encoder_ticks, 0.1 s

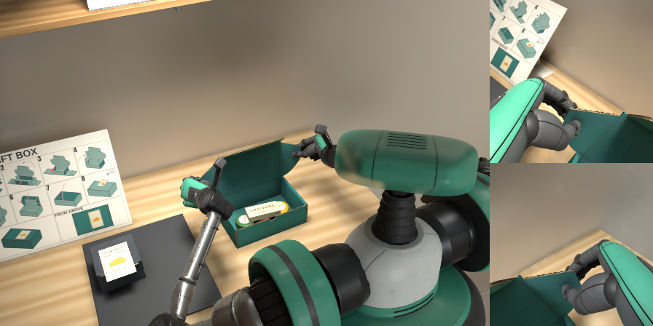R joints 57 53 -64 112 12 -59 135, 607 -151 1024, 61 56 -57, 69 -73 2, 0, tips 16 41 122, 23 54 124, 6 59 124, -10 43 56, -22 42 51. L joints 34 40 -37 113 5 -63 116, 603 152 1027, 63 -55 -56, -68 -74 -4, 0, tips 16 -43 122, 23 -55 124, 6 -59 125, -10 -43 56, -22 -42 51. Torso joints 298. Base. Camera -410 470 1912, 72 -32 -61, -43 -90 -4
2701,2650,1314,3324,2180,1375,3585,0,16,41,122,23,54,124,6,59,124,-10,43,56,-22,42,51,2440,2507,1627,3338,2105,1334,3371,0,16,-43,122,23,-55,124,6,-59,125,-10,-43,56,-22,-42,51,298,0,0,2048

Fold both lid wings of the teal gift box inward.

2672,2620,1309,3356,2102,1287,3645,0,18,59,114,21,47,121,5,45,118,-10,43,55,-21,41,52,2409,2470,1612,3368,2004,1272,3428,0,19,-61,114,21,-47,121,5,-45,119,-10,-44,56,-22,-42,52,297,0,0,2048
